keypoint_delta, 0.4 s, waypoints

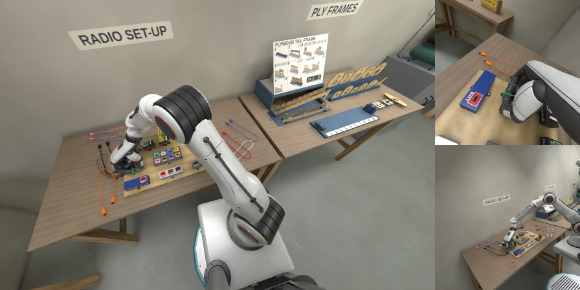R -438 699 333, 8 98 -20, -94 0 -35, 0, tips 27 51 153, 26 81 156, 9 64 89, -14 61 80, -31 59 73. Base. Camera 714, 0 81 59, 100 0 0

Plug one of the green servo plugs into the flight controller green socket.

R499506502505499501496500498t500499500i500501500m500500500r500500499l501500501 B500500500
